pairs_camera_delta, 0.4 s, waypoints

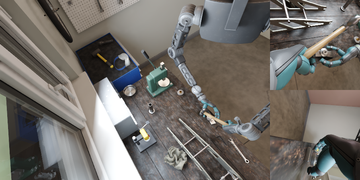R 570 201 1200, -8 100 -1, 93 7 -37, 71, tips 16 13 124, 20 91 125, 4 106 126, -13 107 121. L 635 208 1074, 36 -41 84, 52 -66 -54, 0, tips 8 -66 107, 14 -32 94, 5 -51 67, -9 -37 60. Base. Camera 1243, -20 -52 -83

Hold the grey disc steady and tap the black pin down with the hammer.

R: position x=-1 y=+0 z=-3 grip=-1 thumb thumb_x=+0 thumb_y=+0 thumb_z=+0 index index_x=+0 index_y=-4 index_z=+0 middle middle_x=+0 middle_y=+0 middle_z=+0 | L: position x=-1 y=+0 z=-1 rotation rx=+0.2 ry=-0.8 rz=+0.5 thumb thumb_x=+8 thumb_y=-15 thumb_z=-12 index index_x=-5 index_y=+4 index_z=-9 middle middle_x=+0 middle_y=+0 middle_z=-4 ring ring_x=+0 ring_y=-2 ring_z=-5 | base forward=+0 left=+0 turn_left=+0.0
